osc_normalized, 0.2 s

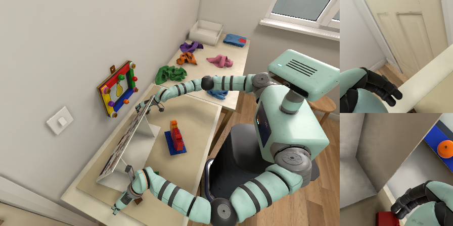R 759 -148 38, 20 3 -98, 96 16 21, 41, tips 13 12 104, 17 66 105, 4 66 105. L 726 381 62, 31 -14 -94, -41 -91 0, 41, tips 13 -12 104, 18 -66 105, 3 -66 105. Base. Camera 539 528 868, 4 -65 -76, -99 -14 6

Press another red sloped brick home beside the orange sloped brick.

[-0.004, 0.002, -0.020, 0.000, 0.000, 0.000, -0.03, 0.000, 0.000, 0.000, 0.000, 0.000, 0.000, 0.000, 0.000, 0.000, -0.002, 0.000, 0.002, 0.000, 0.000, 0.000, -0.03, 0.000, 0.000, 0.000, 0.000, 0.000, 0.000, 0.000, 0.000, 0.000, 0.000, 0.000, 0.000]
